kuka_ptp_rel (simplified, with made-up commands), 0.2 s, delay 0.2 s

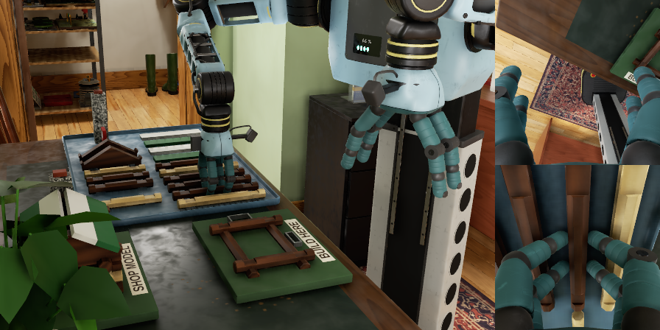R joints 80 72 -112 128 67 -67 -2, 334 -258 22, 0 0 -100, 46 89 0, 17, tips 19 -16 131, 19 17 131, -19 17 131, -19 -17 131. L joints 101 52 -91 92 -83 97 -50, 507 263 255, 0 0 -100, 0 -100 0, 112, tips 19 66 131, 19 -66 131, -19 -66 131, -19 66 131. Torso joints 694. Base. Camera 1165 617 527, -68 -64 -35, -69 72 1

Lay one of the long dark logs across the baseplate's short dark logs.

R: PTP_REL {A1 1.59, A2 -0.08, A3 1.34, A4 1.39, A5 1.57, A6 -2.43, A7 -1.10}
R: GRIP(0.2)
R: SET_index({index_x 0.0, index_y -1.3, index_z -0.9})
R: SET_middle({middle_x 0.0, middle_y -1.4, middle_z -1.1})
R: SET_ring({ring_x 0.0, ring_y 1.7, ring_z -0.8})
